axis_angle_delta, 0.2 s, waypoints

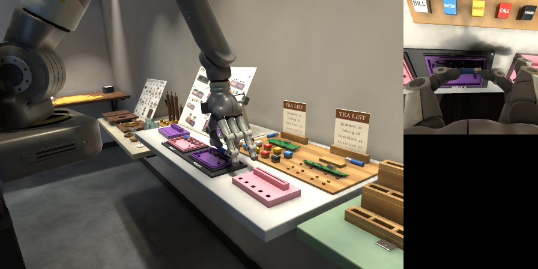R 507 -111 38, -2 -7 -100, -20 -98 7, 41, tips 0 -34 158, 30 99 175, 0 31 161, -30 95 176. Base. Camera -45 -681 327, 61 74 -29, 76 -65 -7

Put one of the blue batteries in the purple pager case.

position: 0.0 0.1 -0.2; rotation: -0.91 -0.11 -0.41 1.2; gripper: 2.7; thumb: 0.0 0.7 -0.2; index: 0.0 0.0 0.0; middle: 0.0 -1.2 -0.5; ring: 0.0 0.0 0.0
base: 0.0 0.0 0.0
